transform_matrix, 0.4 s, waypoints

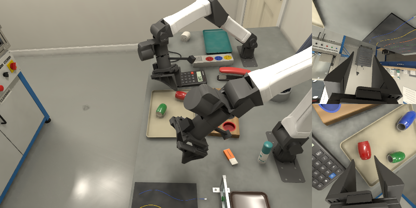R 415 -4 59, -15 38 -91, 32 89 32, 51. L 398 373 118, 69 18 -70, -26 96 -1, 51. Camera 393 754 707, 12 -70 -70, -99 -7 -10
right matrix: -0.934 0.325 -0.152 0.415 0.249 0.892 0.378 -0.004 0.258 0.316 -0.913 0.059; gripper: 0.051
left matrix: -0.671 -0.262 0.693 0.398 -0.192 0.965 0.180 0.373 -0.716 -0.012 -0.698 0.118; gripper: 0.051

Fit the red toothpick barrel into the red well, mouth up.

right matrix: -0.935 0.318 -0.157 0.412 0.241 0.894 0.376 0.010 0.260 0.314 -0.913 0.028
